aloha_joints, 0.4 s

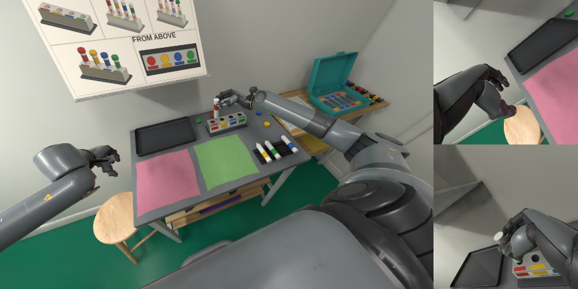R joints 22 67 -27 97 111 -20 31, 665 -255 988, 23 90 -37, 97 -24 3, 16, tips 17 29 123, 25 62 124, 6 61 124, -13 42 57. L joints 29 74 -49 129 33 -66 69, 533 218 921, 0 0 -100, -100 -1 0, 48, tips 17 -15 124, 26 -79 125, 6 -79 124, -13 -40 67. Torso joints 662. Base. Head -22 51. Camera 120 -29 1411, 58 -24 -78, -37 -93 0
[0.511, 1.288, -0.851, 2.250, 0.583, -1.150, 1.199, 0.50, 0.017, -0.015, 0.124, 0.026, -0.079, 0.125, 0.006, -0.079, 0.124, -0.013, -0.040, 0.067, 0.388, 1.164, -0.471, 1.688, 1.943, -0.348, 0.538, 0.16, 0.017, 0.029, 0.123, 0.025, 0.062, 0.124, 0.006, 0.061, 0.124, -0.013, 0.042, 0.057, 0.662, 0.000, 0.000, 0.000, -0.384, 0.892]

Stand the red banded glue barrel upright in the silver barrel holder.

[0.510, 1.291, -0.850, 2.253, 0.584, -1.150, 1.200, 0.50, 0.017, -0.014, 0.123, 0.026, -0.079, 0.125, 0.006, -0.078, 0.124, -0.013, -0.040, 0.067, 0.503, 1.152, -0.623, 1.659, 1.851, -0.253, 0.692, 0.01, 0.021, 0.058, 0.112, 0.024, 0.047, 0.118, 0.006, 0.046, 0.117, -0.013, 0.041, 0.057, 0.661, 0.000, 0.000, 0.000, -0.384, 0.892]
